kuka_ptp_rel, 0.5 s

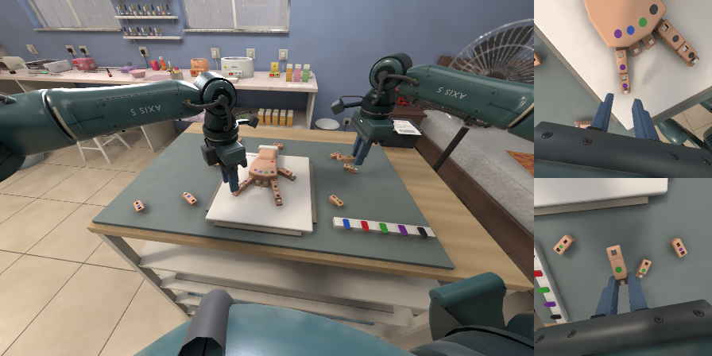R joints 107 64 -98 96 -82 96 -45, 463 -360 89, 0 0 -100, 97 -24 0, 16. L joints 102 11 -95 83 -78 89 3, 465 -12 72, 0 0 -100, -94 -35 0, 30. Torso joints 265. Base. Head -14 41. Camera 111 -20 381, 73 -18 -65, -23 -97 0

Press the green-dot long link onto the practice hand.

R: PTP_REL {A1 1.52, A2 -13.54, A3 -1.19, A4 7.72, A5 4.26, A6 -4.05, A7 69.03}
R: GRIP(0.3)
L: PTP_REL {A1 -2.05, A2 10.54, A3 2.09, A4 2.87, A5 -2.98, A6 2.80, A7 -55.83}
